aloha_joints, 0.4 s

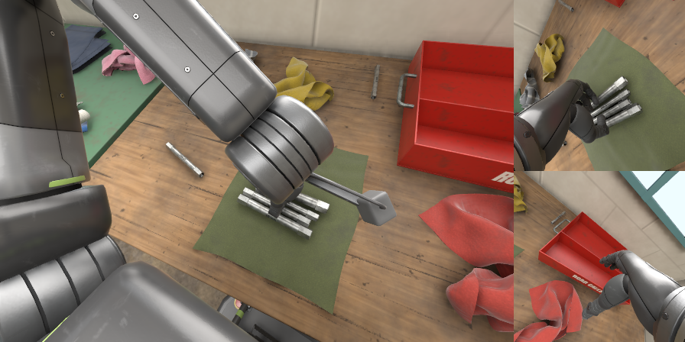R joints 122 60 -69 122 -94 96 -124, 459 -223 1003, 0 0 -100, 99 10 0, 96, tips 15 -12 123, 21 106 124, 4 106 125, -13 107 122, -28 104 102. L joints 148 25 -119 143 93 -70 107, 314 113 824, -31 16 -94, -95 -4 30, 12, tips 17 -28 107, 17 -67 108, 6 -44 74, -9 -40 66, -22 -39 60. Torso joints 136. Base. Head 30 47. Camera 177 38 1192, 40 34 -85, 49 -87 -12
[2.581, 0.444, -2.078, 2.500, 1.628, -1.223, 1.865, 0.13, 0.017, -0.028, 0.107, 0.017, -0.067, 0.108, 0.006, -0.044, 0.074, -0.009, -0.040, 0.066, -0.022, -0.039, 0.060, 2.123, 1.041, -1.196, 2.126, -1.639, 1.674, -2.173, 1.00, 0.015, -0.012, 0.123, 0.021, 0.106, 0.124, 0.004, 0.106, 0.125, -0.013, 0.107, 0.122, -0.028, 0.104, 0.102, 0.136, 0.000, 0.000, 0.000, 0.523, 0.820]

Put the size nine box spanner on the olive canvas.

[2.617, 0.485, -2.044, 2.463, 1.688, -1.247, 1.748, 0.14, 0.017, -0.028, 0.107, 0.017, -0.068, 0.110, 0.006, -0.044, 0.074, -0.009, -0.040, 0.066, -0.022, -0.039, 0.060, 2.125, 1.042, -1.195, 2.128, -1.638, 1.676, -2.171, 1.00, 0.015, -0.012, 0.123, 0.021, 0.106, 0.124, 0.004, 0.106, 0.125, -0.013, 0.107, 0.122, -0.028, 0.104, 0.102, 0.136, 0.000, 0.000, 0.000, 0.523, 0.820]
